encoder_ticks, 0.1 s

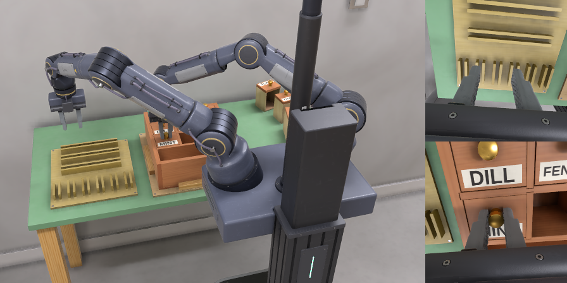R joints -57 81 0 50 -11 65 64, 376 300 131, 0 1 -100, -2 -100 -1, 18. L joints 64 36 34 68 -37 71 -29, 406 607 205, 0 0 -100, -1 -100 0, 40. Torso joints 575. Base. Camera -1039 509 1147, 78 -21 -59, -26 -97 0
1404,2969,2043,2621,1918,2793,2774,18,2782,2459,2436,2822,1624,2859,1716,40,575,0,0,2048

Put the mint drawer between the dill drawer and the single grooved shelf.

1404,2969,2043,2621,1918,2794,2774,40,2781,2459,2436,2822,1624,2859,1716,40,575,0,0,2048
